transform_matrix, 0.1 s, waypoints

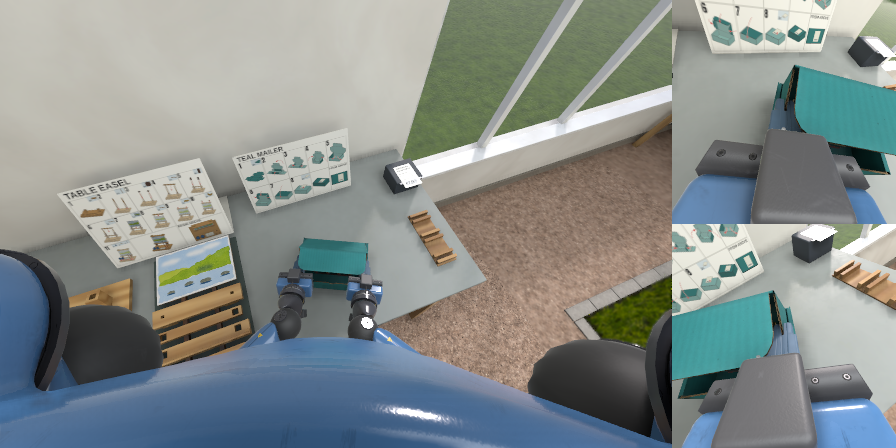R 390 -65 136, 91 -4 -41, -6 -100 -3, 2. L 394 134 136, 91 1 -41, 2 -100 3, 2. Base. Camera 97 5 887, 50 3 -86, 7 -100 0
right matrix: 0.411 -0.063 0.910 0.390 -0.057 -0.997 -0.044 -0.065 0.910 -0.033 -0.413 0.136; gripper: 0.002
left matrix: 0.413 0.020 0.911 0.394 0.036 -0.999 0.006 0.134 0.910 0.030 -0.413 0.136; gripper: 0.002
base: 0.000 0.000 0.000

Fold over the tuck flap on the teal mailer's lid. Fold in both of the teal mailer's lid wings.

right matrix: 0.411 -0.066 0.909 0.389 -0.059 -0.997 -0.045 -0.065 0.910 -0.035 -0.414 0.134; gripper: 0.000
left matrix: 0.413 0.022 0.911 0.393 0.039 -0.999 0.006 0.134 0.910 0.033 -0.413 0.135; gripper: 0.000
